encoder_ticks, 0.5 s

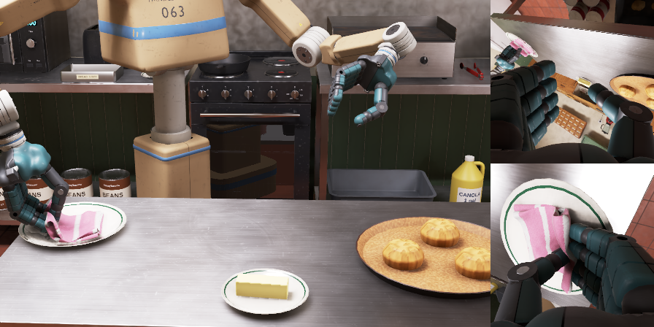R joints -22 68 90 87 -61 109, 312 -574 950, 17 24 -95, -54 -79 -30, 0, tips 0 -16 179, 43 6 183, 14 6 183, -14 6 183, -43 5 183. L joints 33 26 73 80 -95 -128, 598 156 1121, 3 -81 -59, 79 38 -48, 51, tips 0 40 181, 43 -36 183, 14 -36 183, -14 -36 183, -43 -36 183. Torso joints 719. Camera 1706 -1188 1592, -70 62 -34, 67 75 -1
1793,2825,3067,3043,1360,3291,0,0,-16,179,43,6,183,14,6,183,-14,6,183,-43,5,183,2427,2343,2876,2956,965,588,51,0,40,181,43,-36,183,14,-36,183,-14,-36,183,-43,-36,183,719

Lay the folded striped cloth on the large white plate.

1781,2844,3069,3064,1369,3286,50,0,-40,180,43,36,184,14,37,184,-14,37,184,-43,36,184,2427,2343,2875,2956,965,587,51,0,41,181,43,-36,184,14,-36,184,-14,-37,184,-43,-37,184,719
